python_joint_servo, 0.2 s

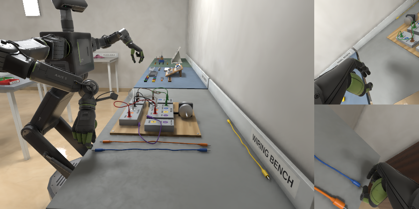R joints 77 91 -107 116 40 -79 122, 319 -533 17, 0 0 -100, 16 -99 0, 11, tips 17 28 106, 17 65 108, 6 43 75, -10 40 66, -21 39 60. L joints 96 91 -78 139 76 -77 49, 361 317 236, 1 0 -100, -100 1 -1, 22, tips 15 -29 124, 23 -65 125, 6 -65 125, -10 -40 66, -22 -39 59. Torso joints 413. Base. Camera 608 -1152 407, -6 94 -33, 100 7 0
right.servo_j([1.339, 1.591, -1.871, 2.025, 0.701, -1.382, 2.121])
right.gripper.move(0.011)
right.move_thumb(0.017, 0.028, 0.106)
right.move_index(0.017, 0.065, 0.108)
right.move_middle(0.006, 0.043, 0.075)
right.move_ring(-0.010, 0.040, 0.066)
right.move_little(-0.021, 0.039, 0.060)
left.servo_j([1.675, 1.585, -1.359, 2.419, 1.324, -1.342, 0.860])
left.gripper.move(0.022)
left.move_thumb(0.015, -0.029, 0.124)
left.move_index(0.023, -0.065, 0.125)
left.move_middle(0.006, -0.065, 0.125)
left.move_ring(-0.010, -0.040, 0.066)
left.move_little(-0.022, -0.039, 0.059)
torso.move(0.413)
base.move(0.000, 0.000, 0.000)

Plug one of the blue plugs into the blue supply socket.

right.servo_j([1.323, 1.551, -1.880, 2.003, 0.697, -1.379, 2.156])
left.move_thumb(0.015, -0.028, 0.125)
left.move_middle(0.006, -0.066, 0.125)
left.move_ring(-0.010, -0.040, 0.065)
left.move_little(-0.021, -0.039, 0.059)
